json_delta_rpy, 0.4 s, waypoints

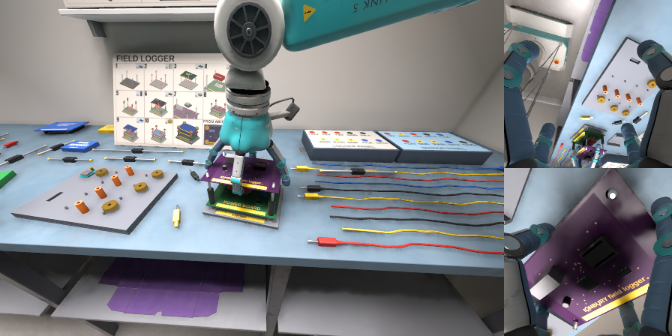R 426 12 76, 13 4 -99, -96 24 -12, 77, tips 0 -48 123, 77 0 121, 0 42 122, -77 0 121. L 296 454 199, 5 -17 -98, 48 87 -13, 116, tips 0 65 123, 65 0 123, 0 -65 123, -65 0 123. Base. Head 0 34. Camera 165 0 267, 82 0 -57, 0 -100 0

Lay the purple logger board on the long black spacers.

{"right": {"position": {"x": 0.2, "y": -0.3, "z": -24.4}, "grip": 0.49, "thumb": {"thumb_x": 0.0, "thumb_y": 7.5, "thumb_z": -1.0}, "index": {"index_x": -1.7, "index_y": 0.0, "index_z": 0.8}, "middle": {"middle_x": 0.0, "middle_y": -9.5, "middle_z": -0.5}, "ring": {"ring_x": 0.7, "ring_y": 0.0, "ring_z": 0.5}}, "left": {"position": {"x": 0.0, "y": 0.0, "z": -0.1}, "index": {"index_x": -0.4, "index_y": 0.0, "index_z": -0.5}, "middle": {"middle_x": 0.0, "middle_y": 0.1, "middle_z": 0.1}, "ring": {"ring_x": -0.3, "ring_y": 0.0, "ring_z": -0.1}}}
